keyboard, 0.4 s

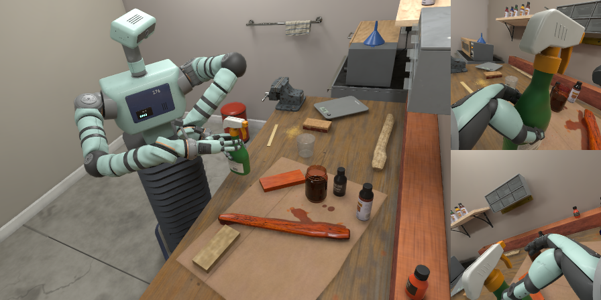R -71 520 804, 55 32 77, 82 0 -58, 74, tips 13 -4 105, 18 82 105, 3 83 105. L -52 626 869, 51 55 -67, -80 0 -61, 46, tips 14 -10 105, 18 -69 105, 3 -68 105. Camera 783, -9 57 82, 99 15 0

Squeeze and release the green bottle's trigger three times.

R> r2 w2 x1 L> x15 thumb -2 0 0
